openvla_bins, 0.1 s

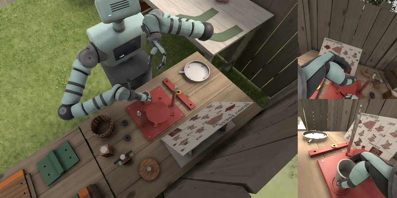R -20 -17 991, 26 -4 97, 90 38 -22, 48, tips 12 10 104, 18 69 105, 3 70 105. L 22 -160 760, -43 89 17, -88 -45 14, 25, tips 13 -21 105, 18 -58 105, 4 -58 105. Base. Camera 966, -5 -43 -90

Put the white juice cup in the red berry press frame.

128 129 132 128 128 128 103 128 128 128 128 128 128 128 128 128 128 128 128 128 128 128 78 128 128 128 128 128 128 128 128 128 128 128 128
